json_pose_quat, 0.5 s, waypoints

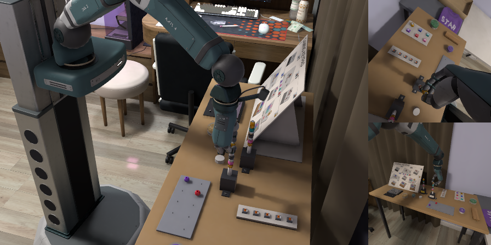R 652 -126 169, 7 60 -80, -9 -79 -60, 6, tips 15 35 124, 25 57 125, 6 56 124. Camera 866 -935 828, -33 74 -58, 91 41 1
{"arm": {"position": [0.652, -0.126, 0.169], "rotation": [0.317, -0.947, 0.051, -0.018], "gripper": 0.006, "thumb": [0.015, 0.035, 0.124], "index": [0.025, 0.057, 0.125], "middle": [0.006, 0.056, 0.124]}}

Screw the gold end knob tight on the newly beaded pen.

{"arm": {"position": [0.650, -0.123, 0.168], "rotation": [0.267, -0.797, 0.514, -0.173], "gripper": 0.000, "thumb": [0.020, 0.052, 0.118], "index": [0.022, 0.048, 0.122], "middle": [0.006, 0.050, 0.122]}}
